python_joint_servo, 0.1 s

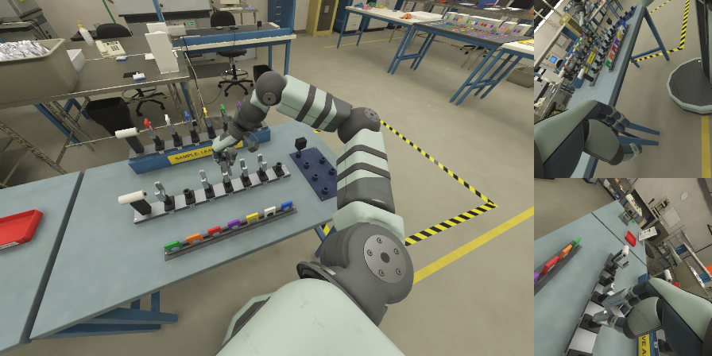R joints 104 59 98 103 70 -14 -90, 499 -218 189, -1 -1 -100, 63 77 -1, 12, tips 13 27 104, 17 52 105, 3 51 105, -10 49 102. L joints 157 26 -90 115 -65 -47 -100, 197 481 159, -8 9 -99, -61 79 12, 30, tips 13 -18 104, 17 -60 105, 3 -60 105, -11 -61 103. Torso joints 713. Base. Head -41 50. Camera 111 -50 602, 48 -42 -77, -66 -75 0
right.servo_j([1.816, 1.032, 1.704, 1.794, 1.230, -0.243, -1.569])
right.gripper.move(0.012)
right.move_thumb(0.013, 0.027, 0.104)
right.move_index(0.017, 0.052, 0.105)
right.move_middle(0.003, 0.051, 0.105)
right.move_ring(-0.010, 0.049, 0.102)
left.servo_j([2.741, 0.458, -1.564, 2.011, -1.132, -0.824, -1.747])
left.gripper.move(0.030)
left.move_thumb(0.013, -0.018, 0.104)
left.move_index(0.017, -0.060, 0.105)
left.move_middle(0.003, -0.060, 0.105)
left.move_ring(-0.011, -0.061, 0.103)
torso.move(0.713)
base.move(0.000, 0.000, 0.000)
head.move(-0.715, 0.879)

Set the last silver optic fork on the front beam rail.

right.servo_j([1.850, 0.838, 1.639, 1.595, 1.199, -0.319, -1.680])
right.gripper.move(0.000)
right.move_thumb(0.014, 0.035, 0.101)
right.move_index(0.017, 0.047, 0.103)
right.move_middle(0.003, 0.048, 0.104)
right.move_ring(-0.010, 0.047, 0.102)
left.servo_j([2.743, 0.458, -1.564, 2.010, -1.133, -0.826, -1.745])
left.gripper.move(0.029)
left.move_thumb(0.012, -0.018, 0.104)
left.move_middle(0.003, -0.061, 0.106)
left.move_ring(-0.011, -0.061, 0.102)
